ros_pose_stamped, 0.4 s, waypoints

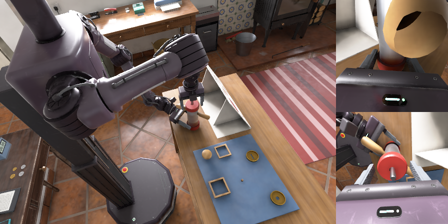R 459 31 958, 0 0 -100, 99 -15 0, 87. L 457 34 811, 60 -76 -24, -79 -62 0, 70. Base. Camera 237 -579 1703, 10 63 -77, 94 -30 -13
right_pose: {position: {x: 0.4591, y: 0.0309, z: 0.9583}, orientation: {x: 0.758, y: 0.652, z: 0.000, w: 0.002}}
right_gripper: {position: 0.0869}
left_pose: {position: {x: 0.4573, y: 0.0339, z: 0.8109}, orientation: {x: 0.707, y: -0.344, z: 0.556, w: 0.269}}
left_gripper: {position: 0.0698}
base: {forward: 0.0000, left: 0.0000, turn_left: 0.000}

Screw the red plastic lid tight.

right_pose: {position: {x: 0.4594, y: 0.0308, z: 0.9579}, orientation: {x: 0.653, y: 0.757, z: -0.002, w: 0.002}}
right_gripper: {position: 0.0649}
left_pose: {position: {x: 0.4569, y: 0.0337, z: 0.8094}, orientation: {x: 0.709, y: -0.346, z: 0.554, w: 0.267}}
left_gripper: {position: 0.0598}
base: {forward: 0.0001, left: 0.0001, turn_left: 0.000}
